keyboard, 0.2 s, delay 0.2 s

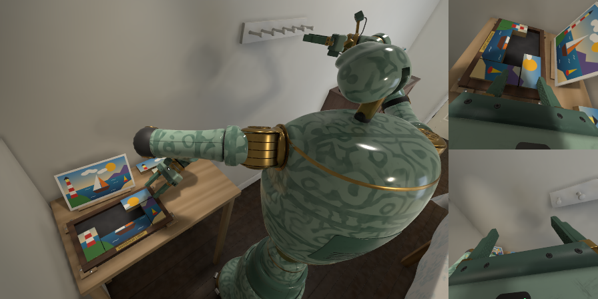R 328 200 861, -89 7 45, 45 16 88, 110. L -208 758 571, -65 53 -54, -64 1 77, 60. Camera 827, 8 66 75, 99 -11 0

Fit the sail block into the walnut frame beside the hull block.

L> d15 f7 w56 i1 l1
